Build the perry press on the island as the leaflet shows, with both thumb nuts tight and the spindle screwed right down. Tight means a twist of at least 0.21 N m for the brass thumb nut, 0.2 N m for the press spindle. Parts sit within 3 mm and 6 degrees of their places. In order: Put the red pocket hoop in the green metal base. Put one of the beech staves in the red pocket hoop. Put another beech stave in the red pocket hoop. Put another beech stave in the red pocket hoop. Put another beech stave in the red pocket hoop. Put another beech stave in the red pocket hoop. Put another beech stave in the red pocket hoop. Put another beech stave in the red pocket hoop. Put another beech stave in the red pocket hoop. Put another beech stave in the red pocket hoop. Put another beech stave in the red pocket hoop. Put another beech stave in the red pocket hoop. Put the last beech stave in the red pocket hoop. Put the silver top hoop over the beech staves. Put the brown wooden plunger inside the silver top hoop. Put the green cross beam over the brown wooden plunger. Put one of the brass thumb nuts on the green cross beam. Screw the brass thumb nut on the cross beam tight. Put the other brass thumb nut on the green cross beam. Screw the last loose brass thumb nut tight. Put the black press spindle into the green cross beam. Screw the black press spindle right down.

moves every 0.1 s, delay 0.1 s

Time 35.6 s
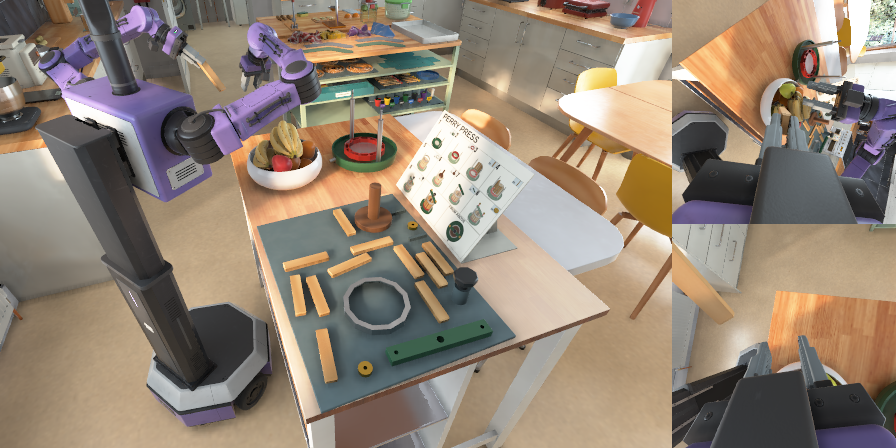C540 R419621593462585538579508560038e474585496 L378603603575565492557429459011e263598584

B500500459
R498499500 B500500478
B500500491
R496499502 L496500502 B499500490
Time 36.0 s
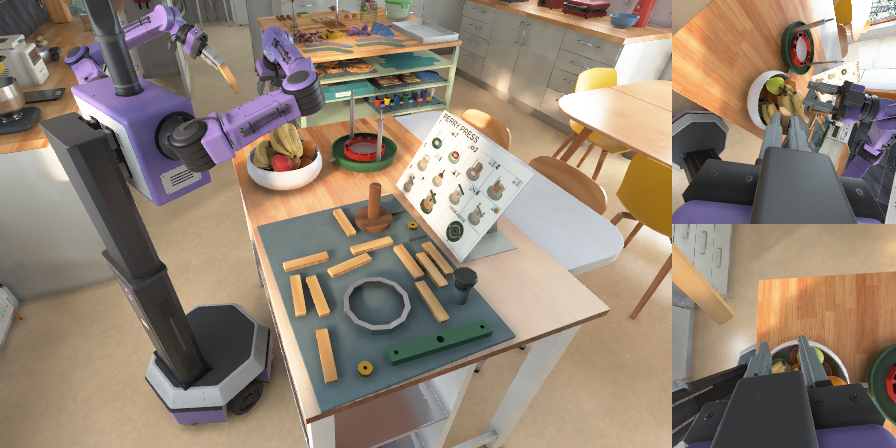C540 R433622583467584542586509550038e475585481 L394603598573566484553429452011e276598594

B499500480
R502500499 B498500468
L504499497 B498500459
R503500497 B497500450
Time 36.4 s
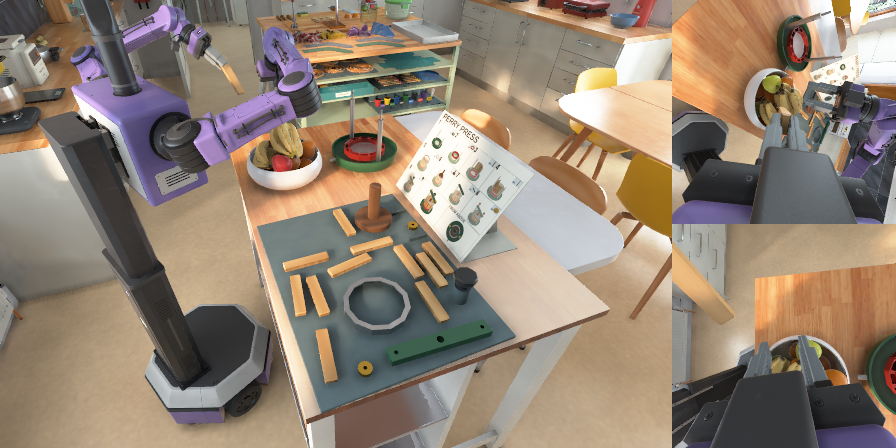C540 R437621580469585543588508546038e474584475 L398603596573565480550429450011e281598597

B497500442
R499500499500501500500 B496500434
B495500429
B495500424
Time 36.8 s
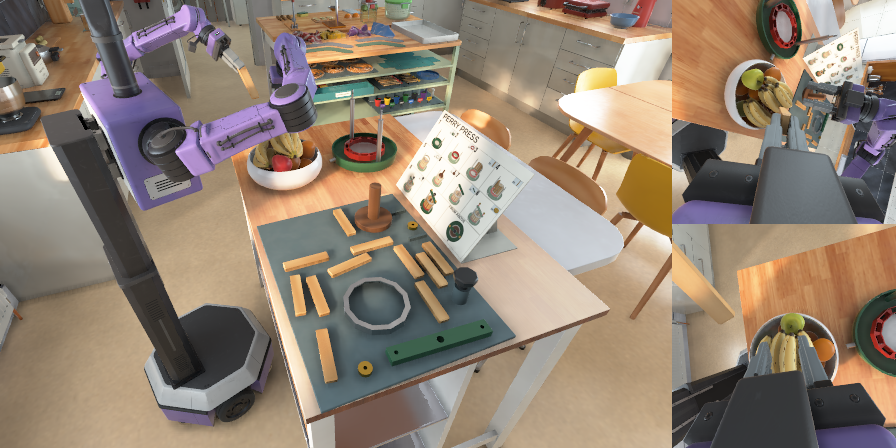C540 R451621564477585548595509531038e471584454 L416603586569565468541429443011e300598607

B495500419
B495500416
L501500499 B495500414
R500499499 B495500414
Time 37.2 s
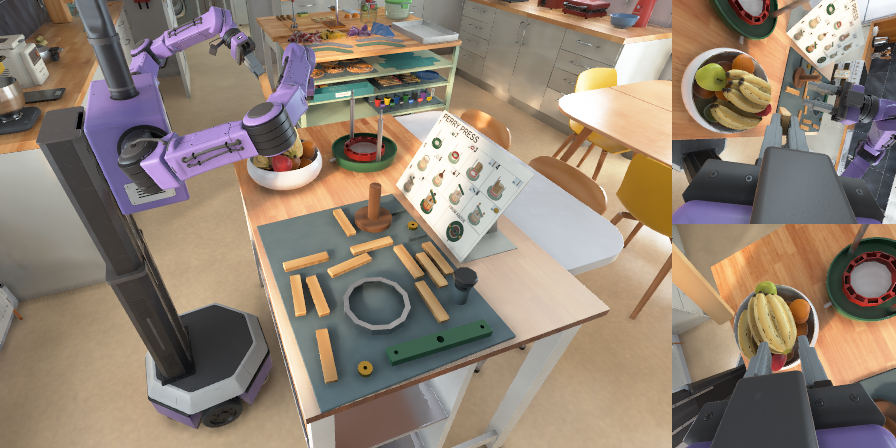C540 R465621538488585552599509508038e460584427 L436603568560566454527429435011e328598614

B495500414
B495500417
B495500420
B495500424
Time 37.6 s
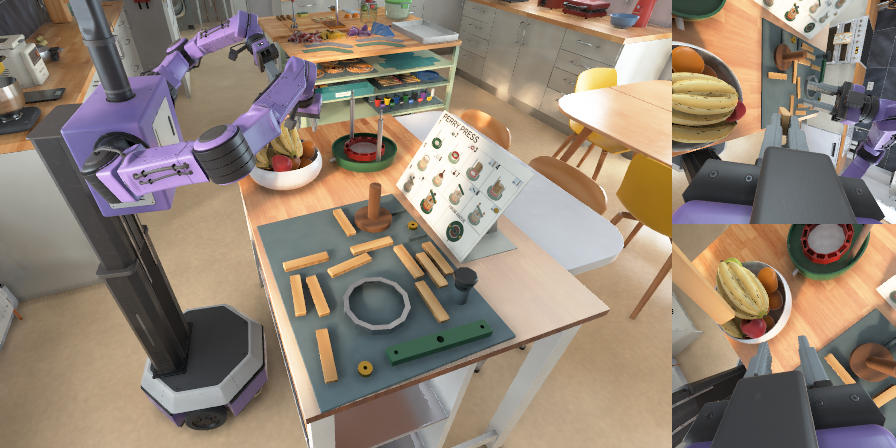C540 R474621508501585553598509484038e442584401 L453603544547566441511429430011e360598615

R499500501 B496500429
L499499501 B496500436
B497500444
R500500501 B497500453
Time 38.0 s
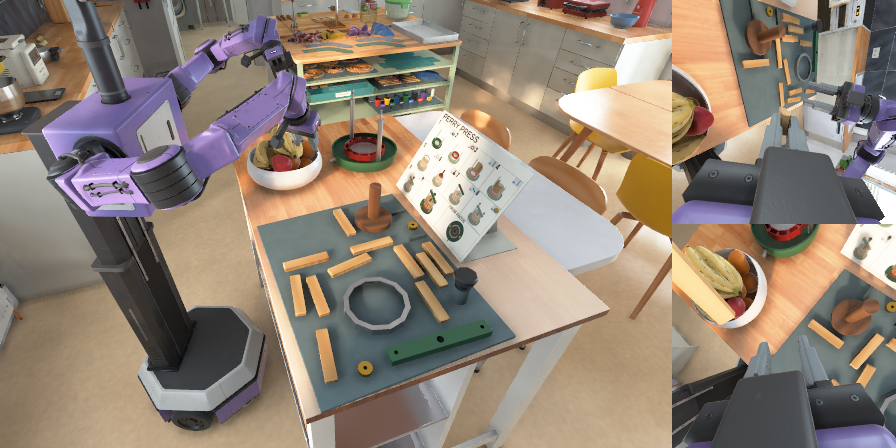C540 R476621481512584552593509464038e422584384 L462603521534566432496429429011e385598610

L499500502 B498500462
R500500502 B498500471
B499500481
B499500491
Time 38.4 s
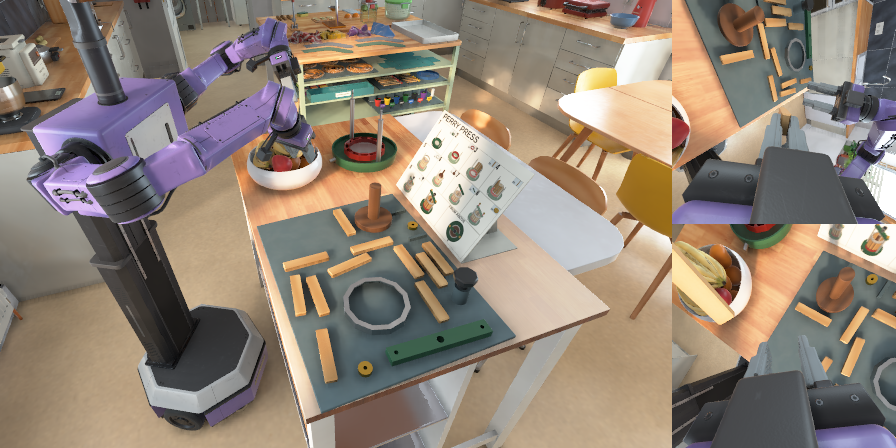C540 R474621466518584550588509453038e409584376 L466603507525566429488429430011e399598605

R500500502 L500500502
R500500501500499500500
hold
hold
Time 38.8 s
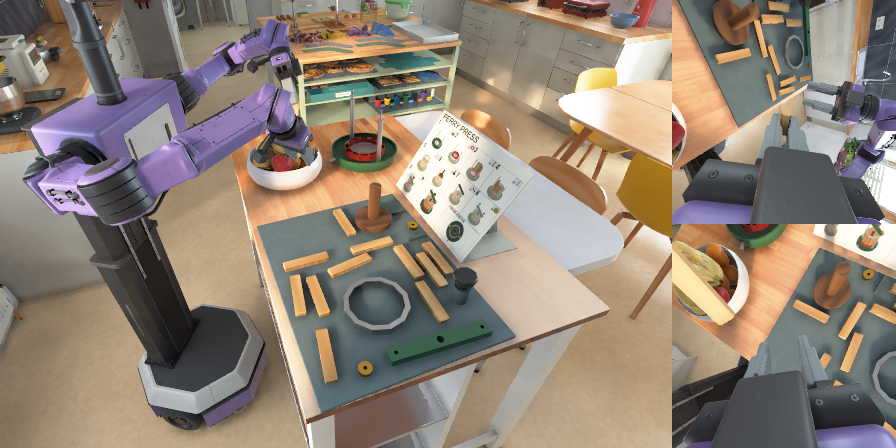C540 R474621465519585550587509452038e408584375 L466603506524565428487429431011e401598604

hold
R500500497499502501503 L506500505502498500500
R500500493497505502500 L513501513504496501500
R500501487494509505500 L526502526509493501500
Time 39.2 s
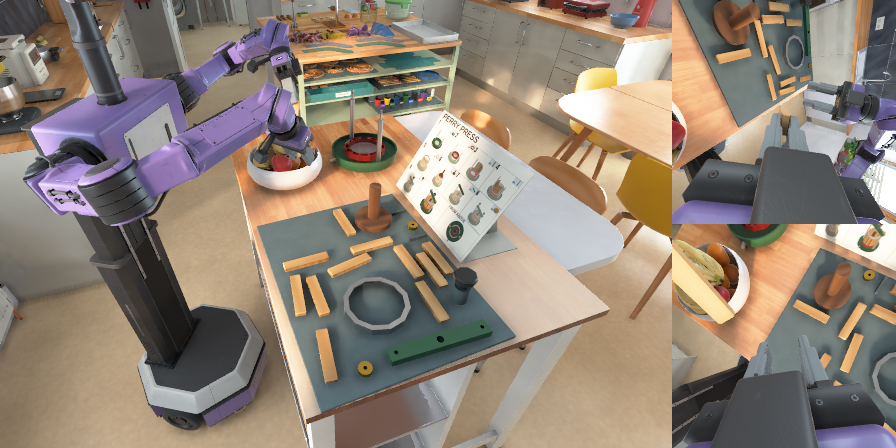C540 R474621465519585550588509452041e408584375 L466603506525566429487429430011e401598604

R500502481491513507500 L537502537513490502500
R501504476489516509500 L546502546516488502500
R501508473488518510500 L551502550518486502500
R500521472488519511500e500491506 L552503552519485502500
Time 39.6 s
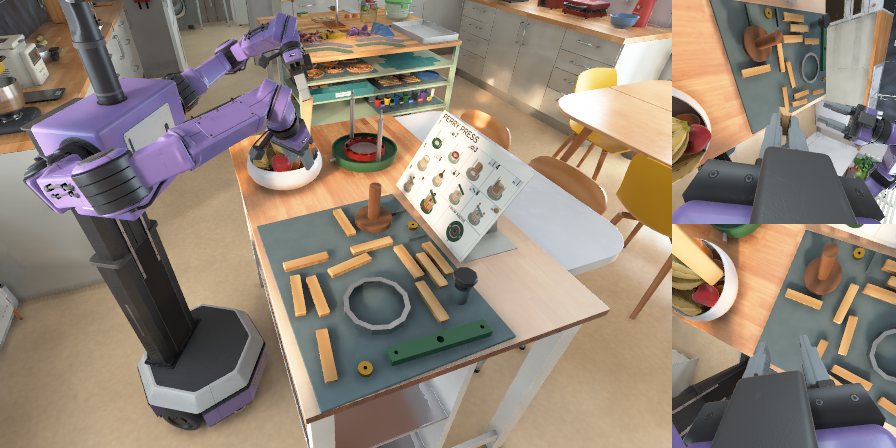C540 R474622459519590540580510441041e406580376 L477604517529574440495438421011e404595602

R500536473488519511500 L552502553519485502500
R500552472488519510500 L552503553519485502500
R500562472487518510500e508508507 L552505553519485502500
R499566473488518510500e510512507 L551515552519485502500
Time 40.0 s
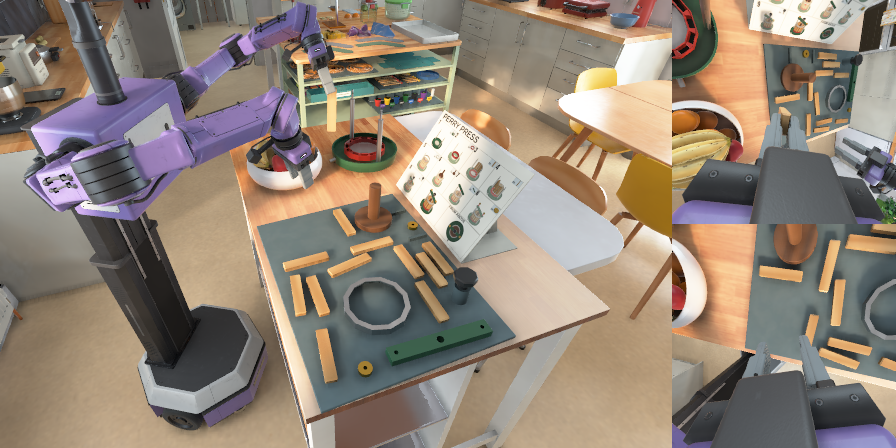C540 R474632450514596524564510423041e407578378 L494605535535586462511456411011e410590598

R498566474488517510500e512515509 L549526551518486502500
R498561477489516509500e512515510 L545538547517487502500
R498556480491514507500 L541546544516488501500
R499552485493511506500 L539550542515489501500e520509486
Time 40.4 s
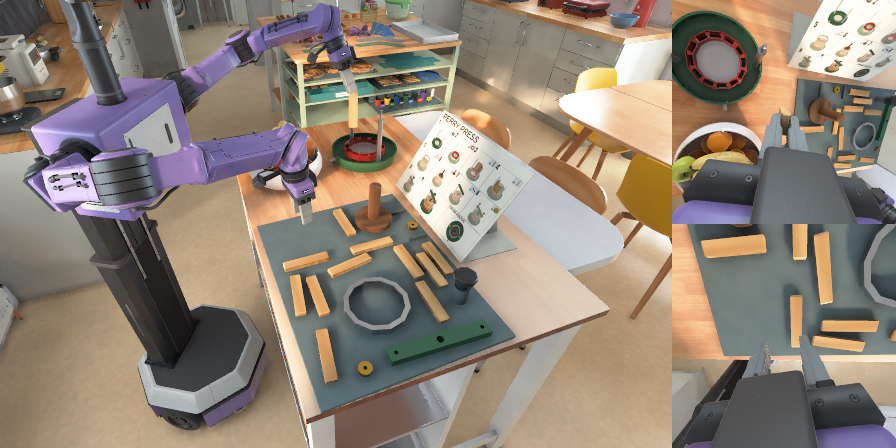C540 R473654441506600508546505411041e410582381 L511612551536592486527476407011e418586592

R499549488495508504500 L537552541515489501500e522511484
R499544493 L535554538514490501500
R500536496498502501500 L532556534512491501500
R500524499 L524554526509493500500
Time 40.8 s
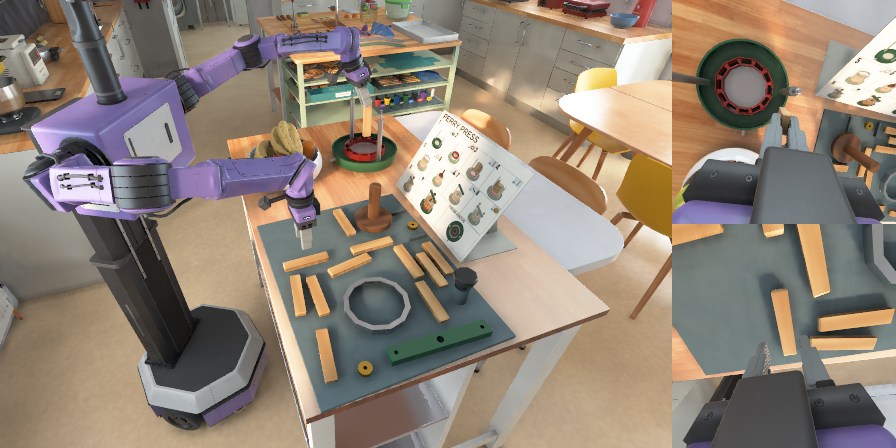C540 R473671437500600501536501407041e414588384 L523629565534594506539492408011e425589586

R500512500 L515549517506495500500
R499504500 L507535509
L502520504502499499500
L501508500
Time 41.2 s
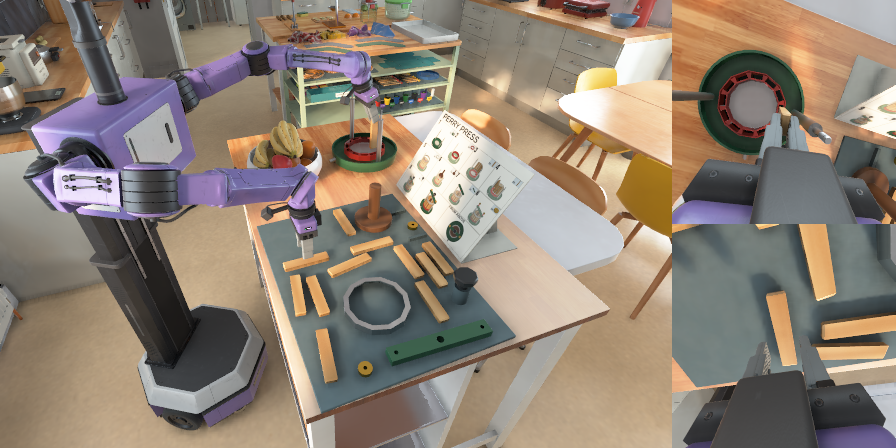C540 R473677437500600500535500406041e415590385 L530646572533593516545500411011e430593582

hold
L500501499
R500500500
hold
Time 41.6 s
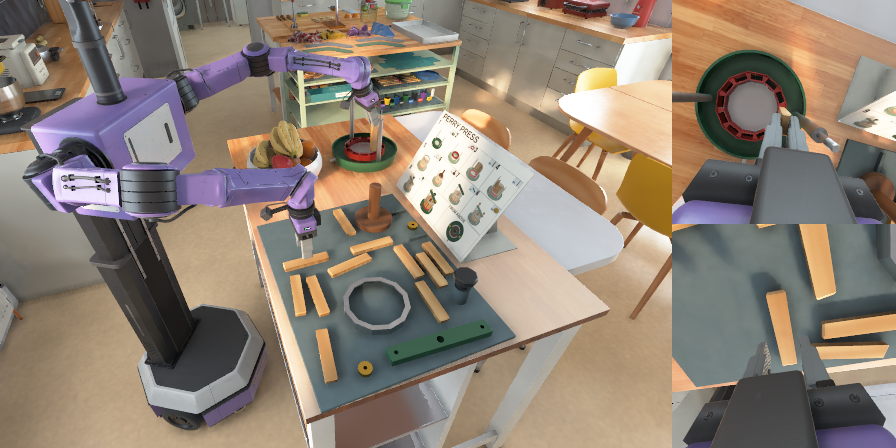C540 R473677437500600500535500406041e415590385 L530648572533593517545500411011e430594582

hold
R500505500 L500502499
R500511500e501507500 L500505499499500501500
R500521500e503514501 L500511499
R500528500500501500500e504517502 L500515499
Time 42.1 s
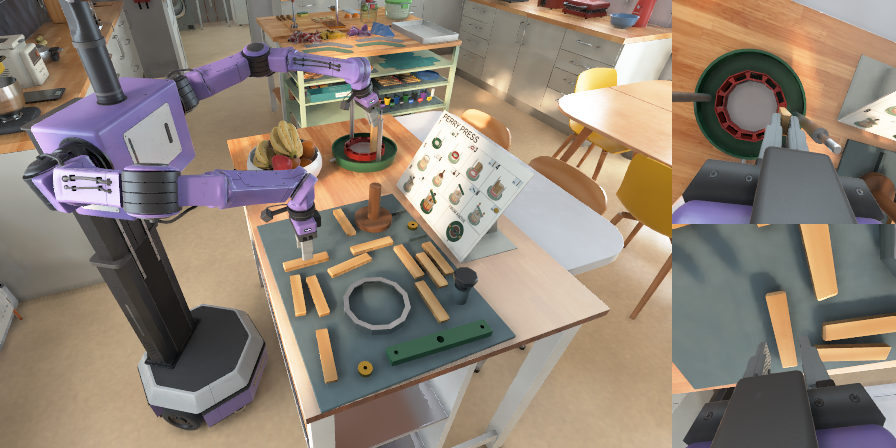C540 R473679437500600500535500406041e416591385 L530649572533593517545500411011e430594582

R500528500e504516503 L500517499
R500522500 L500515499
R500512500 L499511500
L499505500
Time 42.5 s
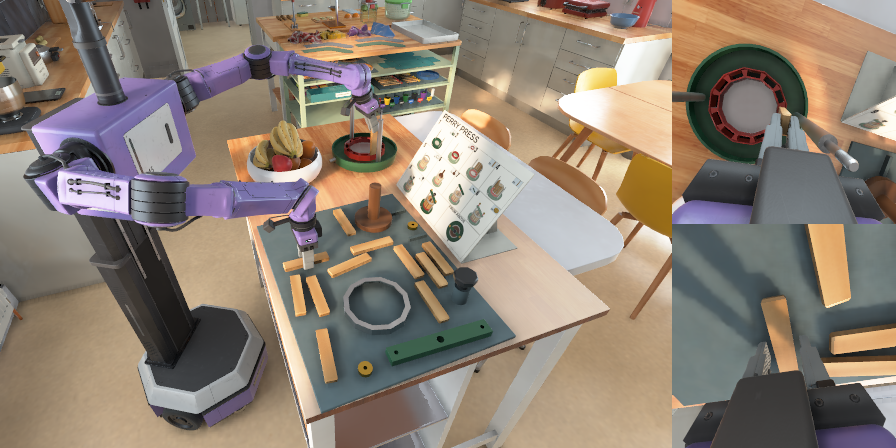C540 R473688437500600500534500406041e417596386 L530654572533593516545500411011e431596581

L499502500
hold
hold
R500500500500500500460
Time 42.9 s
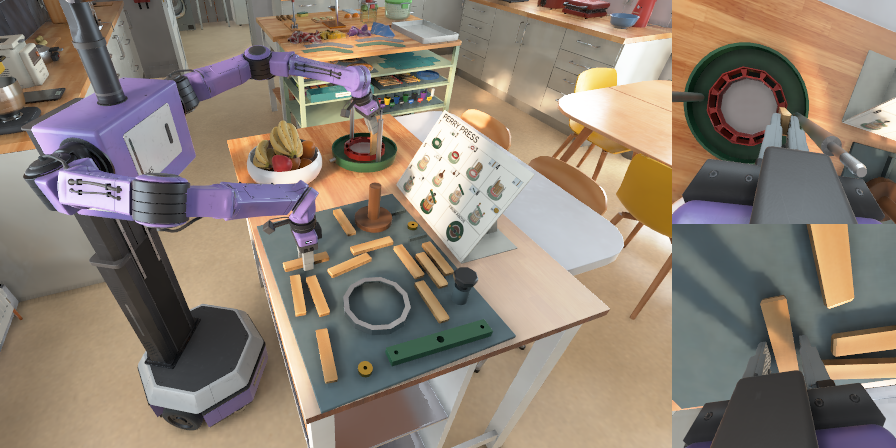C540 R473689437500600500534500406041e417597386 L530655572533593516545500411011e431596582

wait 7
L499499499
hold
hold
hold
R499492500 L500499499500500500514
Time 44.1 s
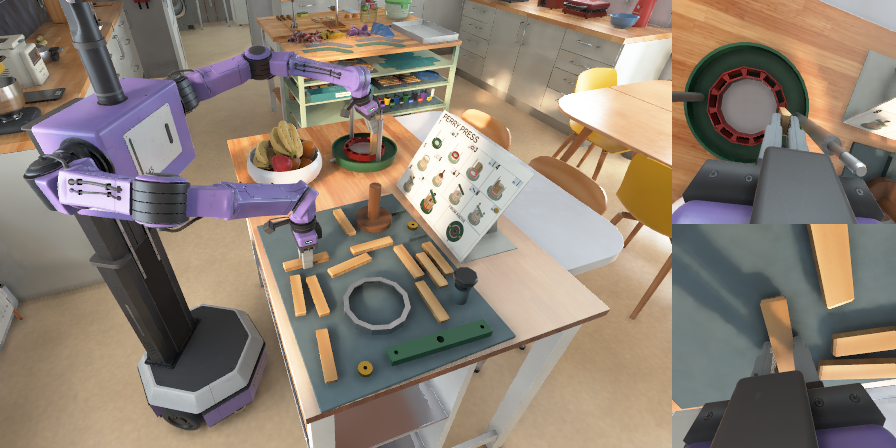C540 R473689437500600500534500406026e417597386 L530655572533593517545500411011e431596582

R499482500 L500499499500500500509
R499465503501498499500 L499497499
R497450507503496498500e490475490 L499494500
R494439515505491495500e486473485 L498482500
